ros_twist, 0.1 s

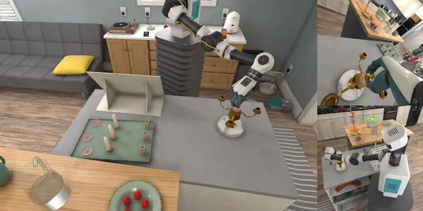R 603 -382 183, 0 -1 -100, -30 -95 1, 17, tips 10 31 123, 24 61 125, 7 65 125, -10 43 56, -22 42 51. Base. Camera 753 -1138 798, -50 54 -68, 75 66 -3

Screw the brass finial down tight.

twist: {linear: {x: 0.004, y: -0.001, z: 0.011}, angular: {x: 0.04, y: -0.02, z: 0.34}}
gripper: {position: 0.002}
thumb: {thumb_x: -0.053, thumb_y: -0.090, thumb_z: 0.040}
index: {index_x: 0.009, index_y: 0.041, index_z: 0.010}
middle: {middle_x: 0.005, middle_y: 0.045, middle_z: 0.020}
ring: {ring_x: 0.000, ring_y: 0.000, ring_z: 0.000}
little: {little_x: 0.000, little_y: 0.000, little_z: 0.000}
cmd_vel: {linear: {x: 0.000, y: 0.000}, angular: {z: 0.00}}
